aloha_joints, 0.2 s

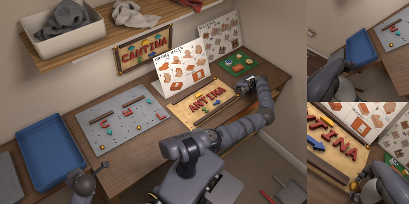R joints 85 117 -95 58 128 -61 -57, 181 -807 31, -2 2 -100, 98 -20 -2, 16, tips 16 24 124, 15 65 125, 7 45 63, -10 43 56, -22 42 51. L joints 116 82 -68 135 97 -99 53, 360 300 253, 0 0 -100, -100 0 0, 96, tips 15 12 123, 21 -106 124, 4 -106 125, -13 -107 122, -28 -104 102. Torso joints 572. Base. Camera -139 368 1246, 45 -46 -76, -74 -67 -3
[2.021, 1.425, -1.190, 2.349, 1.687, -1.723, 0.927, 1.00, 0.015, 0.012, 0.123, 0.021, -0.106, 0.124, 0.004, -0.106, 0.125, -0.013, -0.107, 0.122, -0.028, -0.104, 0.102, 1.476, 2.039, -1.658, 1.011, 2.226, -1.069, -1.003, 0.17, 0.016, 0.024, 0.124, 0.015, 0.065, 0.125, 0.007, 0.045, 0.063, -0.010, 0.043, 0.056, -0.022, 0.042, 0.051, 0.572, 0.000, 0.000, 0.000]

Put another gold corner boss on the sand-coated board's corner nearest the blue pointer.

[2.021, 1.425, -1.189, 2.349, 1.687, -1.723, 0.927, 1.00, 0.015, 0.012, 0.123, 0.021, -0.106, 0.124, 0.004, -0.106, 0.125, -0.013, -0.107, 0.122, -0.028, -0.104, 0.102, 1.457, 2.050, -1.612, 1.019, 2.216, -1.093, -0.990, 0.22, 0.016, 0.021, 0.124, 0.015, 0.069, 0.125, 0.007, 0.044, 0.063, -0.010, 0.043, 0.056, -0.021, 0.041, 0.052, 0.572, 0.000, 0.000, 0.000]
